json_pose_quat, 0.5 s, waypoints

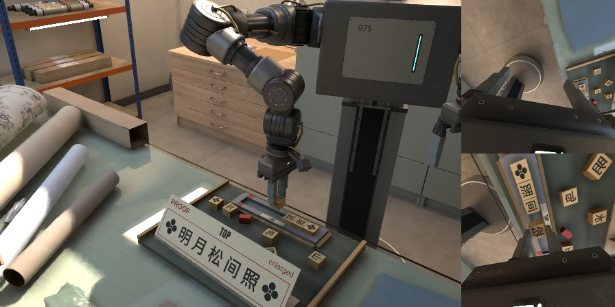R 458 -206 84, 0 0 -100, 91 -41 0, 29. L 431 173 254, 0 0 -100, 58 -82 0, 110. Camera 1316 -33 678, -83 -29 -48, -33 94 0
{"right": {"position": [0.458, -0.206, 0.084], "rotation": [0.001, 0.839, 0.544, -0.001], "gripper": 0.029}, "left": {"position": [0.431, 0.173, 0.254], "rotation": [0.002, -0.953, -0.302, 0.001], "gripper": 0.110}}

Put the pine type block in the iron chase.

{"right": {"position": [0.459, -0.203, 0.059], "rotation": [0.003, 0.825, 0.564, -0.002], "gripper": 0.020}, "left": {"position": [0.431, 0.172, 0.254]}}
